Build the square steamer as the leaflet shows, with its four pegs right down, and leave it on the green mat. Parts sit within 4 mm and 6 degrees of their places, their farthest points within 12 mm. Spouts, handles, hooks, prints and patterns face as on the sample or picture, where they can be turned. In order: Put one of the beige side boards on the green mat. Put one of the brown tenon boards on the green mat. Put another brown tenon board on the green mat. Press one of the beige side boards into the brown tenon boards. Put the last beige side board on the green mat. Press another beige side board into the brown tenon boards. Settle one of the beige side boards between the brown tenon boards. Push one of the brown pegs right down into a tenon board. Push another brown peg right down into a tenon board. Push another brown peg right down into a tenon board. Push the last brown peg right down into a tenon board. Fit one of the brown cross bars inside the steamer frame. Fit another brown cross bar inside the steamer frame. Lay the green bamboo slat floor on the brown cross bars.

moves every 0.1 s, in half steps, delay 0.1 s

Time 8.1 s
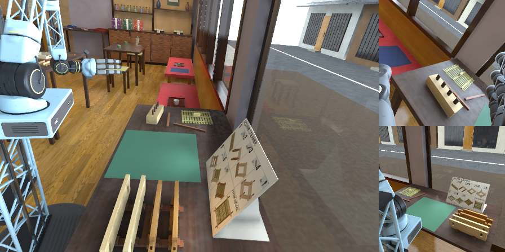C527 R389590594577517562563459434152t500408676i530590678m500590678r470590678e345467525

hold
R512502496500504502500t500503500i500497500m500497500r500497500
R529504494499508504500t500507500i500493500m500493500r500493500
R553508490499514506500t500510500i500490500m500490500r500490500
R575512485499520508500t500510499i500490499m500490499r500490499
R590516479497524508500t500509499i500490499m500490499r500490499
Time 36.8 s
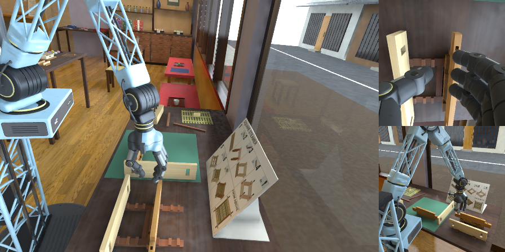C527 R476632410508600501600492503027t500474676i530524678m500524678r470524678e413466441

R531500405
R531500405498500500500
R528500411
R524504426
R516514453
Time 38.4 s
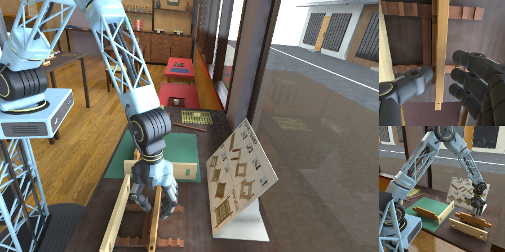C527 R486641380507600500600493503027t500474676i530524678m500524678r470524678e426481422

R500548502500500500500
R500536500
R500518500
hold
hold
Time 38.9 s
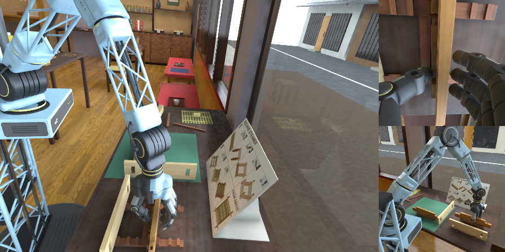C527 R486650380506600500600494503027t500474676i530524678m500524678r470524678e429485419

hold
Rt500502500i500498500m500498500r500498500
Rt500505500i500495500m500494500r500495500
Ri500495500r500495500
Rt500505500i500495500m500494500r500495500
Rt500505500i500495500m500494500r500495500
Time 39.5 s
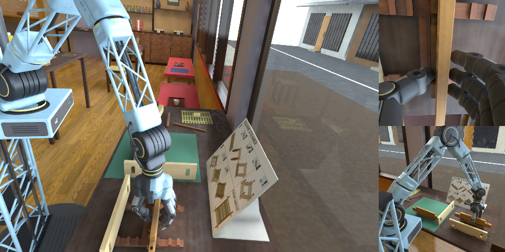C527 R486650380506600500600494503018t500478676i530520678m500519678r470519678e429485419

Rt500505500i500495500m500494500r500495500
Rt500505500i500495500m500494500r500495500
Rt500499500i500495500m500499500r500499500
Rt500506498i500497499m500496498r500497499
Rt500517493i500492497m500491496r500492497
Rt500527487i500488494m500486494r500487494
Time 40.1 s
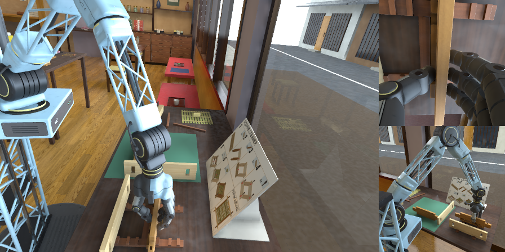C527 R486650380507600500600493503012t500480677i530515679m500515679r470515679e429485419

Rt500529485i500486493m500484493r500485493
R500496500i500485494
R500482500m500484493r500485494
R500462500e487480520
R498438500t500527486
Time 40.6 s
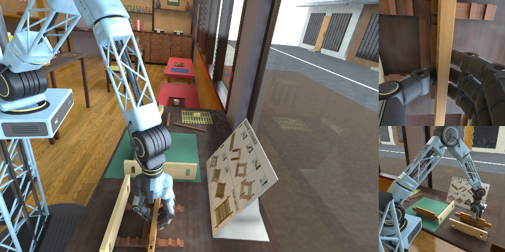C527 R486649380507600500600493503009t500482675i530515678m500514678r470514678e429484419

R501420508
R505412523
R513416547
R518442572
R521470592
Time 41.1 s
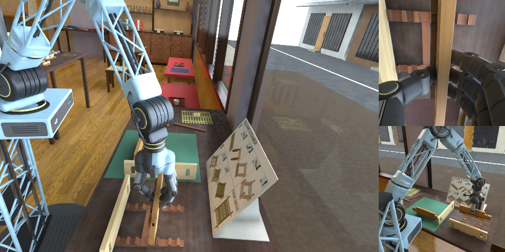C527 R487629385507600500600493503009t500482675i530514678m500514678r470514678e419473430

R522490602
R525498604
R525500604
R523500604
R523500604
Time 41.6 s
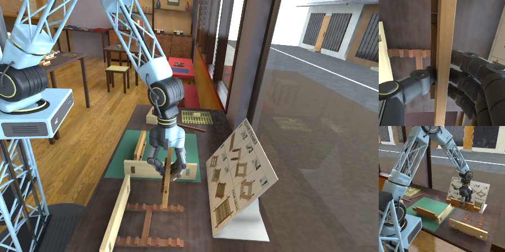C527 R493625411506600500600494503009t500482675i530514678m500514678r470514678e419470444

R523500604
R525500604
R525498604
R523498604
R523500604
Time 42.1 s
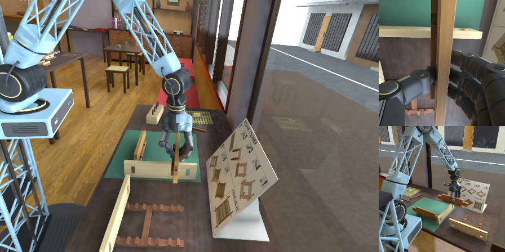C527 R500625442506600500600494503009t500482675i530514678m500514678r470514678e420470462

R523500604502498502500
R525500604
R524500602
R522502602e506514560
R522512600e513520561
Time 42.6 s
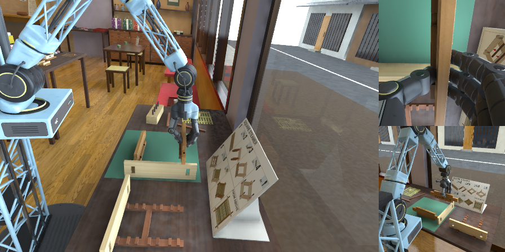C527 R506626470505600500600495503009t500482675i530514678m500514678r470514678e423474476

R521530594e522530553
R516560570e534540540
R508580545e544548528
R503582520e544544514
R501570504e537536505
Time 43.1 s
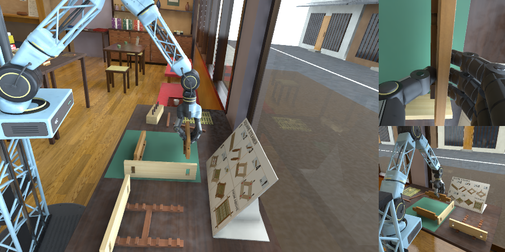C527 R510637489505600500600495503009t500482675i530514678m500514678r470514678e430482486

R500552498e528528498
R500536498e520520497
R498518498e510508497
Re502500498
Ri500484493
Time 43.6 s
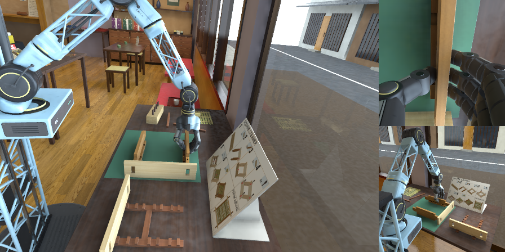C527 R510651490505600500600495503009t500482675i530514678m500514678r470514678e437489487

R500498500
hold
R501504494500500498500
R500508488499500494500
R500506484
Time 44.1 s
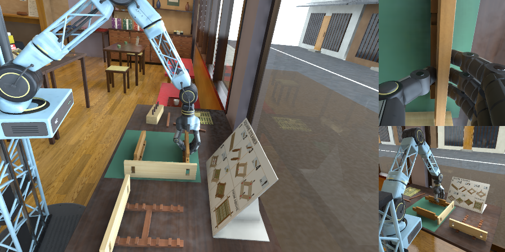C527 R510652488507600500600493503009t500482675i530514678m500514678r470514678e437489487

R500502484
R500502486
R500500488
R500500486
R500500486
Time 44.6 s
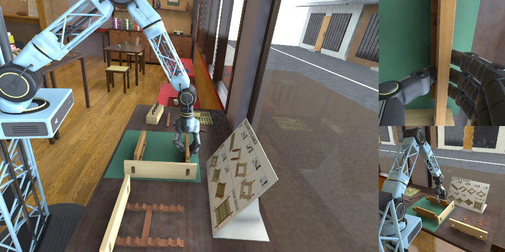C527 R510652485508600500600492503009t500482675i530514678m500514678r470514678e437489485

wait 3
R500502500t500514494i500492497m500492497r500492497
R500500500t500501500i500499500m500499500r500499500
Rt500499500i500501500m500501500r500501500
hold
Rt500500499i500501500m500501500r500501500
Rt500499500i500501500r500501500
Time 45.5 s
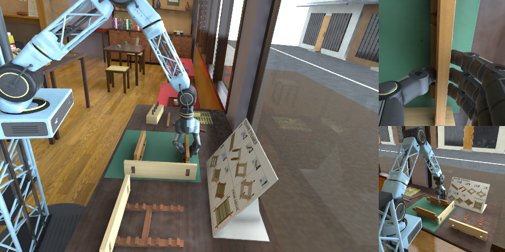C527 R510652484508600500600492503013t500480676i530516678m500516679r470516678e437489484

Rt500496500i500505500m500505500r500505500
Rt500491500i500510499m500511499r500510499
Rt500487500i500512500m500513500r500511500
Rt500487500i500512500m500512500r500512500
Rt500488500i500511500m500511500r500511500
Rt500489500i500511500m500511500r500512500
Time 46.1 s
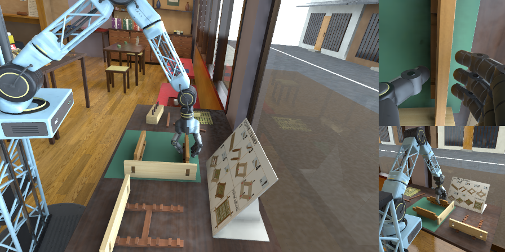C527 R510652484508600500600492503040t500467676i530529678m500530678r470529678e437489484

Rt500488500i500512500m500511500r500512500
Rt500488500i500512500m500512500r500512500
Rt500487500i500512500m500512500r500512500
Rt500487500i500512500m500512500r500512500
Rt500487500i500512500m500512500r500512500
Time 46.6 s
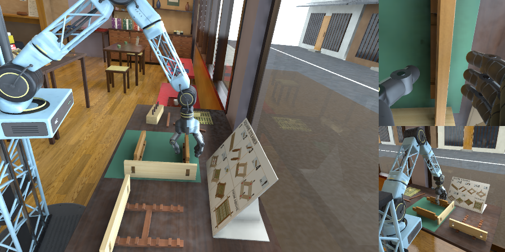C527 R510652484508600500600492503076t500449676i530548678m500549678r470548678e437489484

Rt500487500i500512500m500512500r500512500
Rt500489500i500510500m500510500r500510500
Rt500494500i500507500
hold
hold
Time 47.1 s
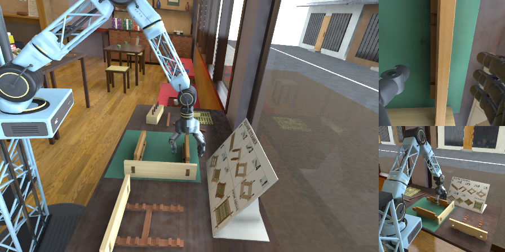C527 R510652484508600500600492503102t500436676i530562678m500561678r470561678e437489484

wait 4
R500498500
hold
hold
hold
R500490500
R500474500
R500450498500498500500
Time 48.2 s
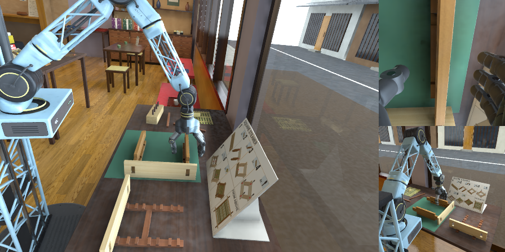C527 R510650484508600500600492503102t500436676i530562678m500562678r470562678e436487484

R500428498500496500500
R497430492500484500500
R491450481496464503500
R490476471495448505500
R490492471495442505500
